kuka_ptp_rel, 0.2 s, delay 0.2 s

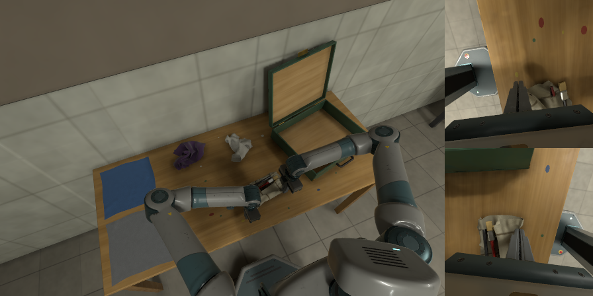R joints 81 43 -105 124 73 -77 -6, 471 -187 46, 0 0 -100, -100 0 0, 2. L joints 82 21 -107 124 72 -78 16, 421 41 44, 0 0 -100, 100 0 0, 2. Torso joints 737. Base. Camera 139 231 1168, 52 -16 -84, -36 -93 -4

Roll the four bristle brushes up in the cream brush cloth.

R: PTP_REL {A1 -0.09, A2 -0.01, A3 -0.02, A4 -0.04, A5 -0.10, A6 0.04, A7 0.00}
R: GRIP(4.0)
L: PTP_REL {A1 -0.43, A2 0.18, A3 -0.25, A4 0.13, A5 -0.75, A6 0.27, A7 0.14}
L: GRIP(12.3)
